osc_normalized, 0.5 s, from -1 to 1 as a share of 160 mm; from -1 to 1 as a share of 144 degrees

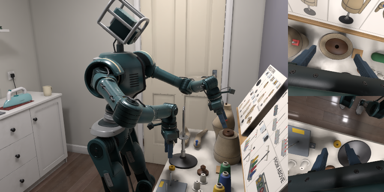R 333 -156 891, -2 0 -100, -51 86 1, 46. L 563 60 993, 38 3 -92, 5 -100 -1, 102. Base. Camera 607 -1141 1437, -36 90 -26, 93 36 -2

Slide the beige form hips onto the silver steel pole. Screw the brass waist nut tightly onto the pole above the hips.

[0.042, 0.074, -0.139, 0.003, 0.000, 0.160, 0.17, 0.000, 0.000, 0.000, 0.000, 0.000, 0.000, -0.85, 0.000, 0.000, 0.000]
